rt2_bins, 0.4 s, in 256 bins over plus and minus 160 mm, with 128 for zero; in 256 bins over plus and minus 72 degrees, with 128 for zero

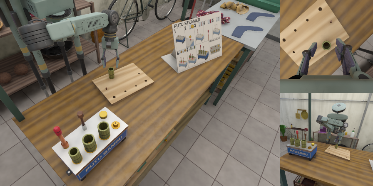R 520 76 123, 21 -24 -95, -75 -66 0, 57. Base. Camera 1125 -448 781, -39 54 -75, 76 65 7

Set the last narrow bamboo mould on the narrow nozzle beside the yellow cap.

0 128 128 123 128 128 128 133 128 128 128
